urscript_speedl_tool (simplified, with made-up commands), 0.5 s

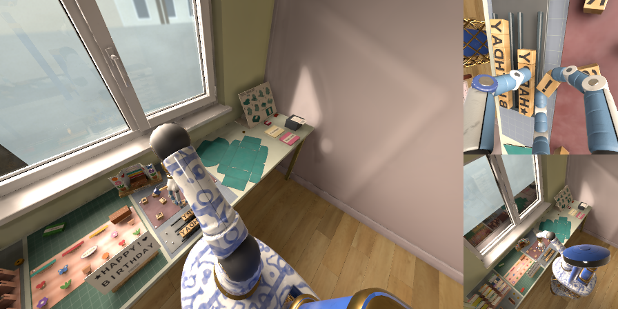R -249 708 388, 13 90 -41, -26 43 86, 33, tips 0 -23 146, 21 13 147, -22 12 147. Base. Head -46 44. Camera 1536, 0 69 72, 100 0 0

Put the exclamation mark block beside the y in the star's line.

speedl(in_tool([0.049, -0.116, 0.063, 0.01, 0.78, 1.62]), a=5)
rq_move(224)
set_thumb([0.000, 0.000, 0.000])
set_index([0.000, -0.002, 0.000])
set_middle([0.000, -0.002, 0.000])
set_base([0.000, 0.000, 0.000])
set_head([0.00, 0.00])
